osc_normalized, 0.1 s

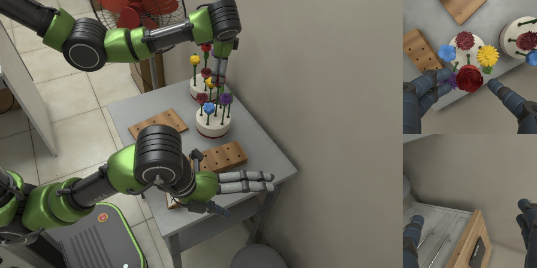R 447 -423 1067, 76 -42 -49, 43 -24 87, 126, tips 0 -75 146, 12 74 147, -12 74 147. L 671 -30 1029, -1 3 -100, 71 71 1, 50, tips 0 34 146, 12 -33 146, -12 -33 146. Base. Camera 213 -594 1606, 36 52 -77, 83 -55 2

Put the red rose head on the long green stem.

[0.000, 0.000, 0.000, 0.000, 0.000, 0.000, -1.00, 0.000, 0.000, 0.000, 0.000, 0.000, 0.000, 0.000, 0.000, 0.000, -0.028, -0.060, 0.059, 0.000, 0.000, 0.000, 0.21, 0.000, 0.000, 0.000, 0.000, 0.000, 0.000, 0.000, 0.000, 0.000, 0.000, 0.000, 0.000]
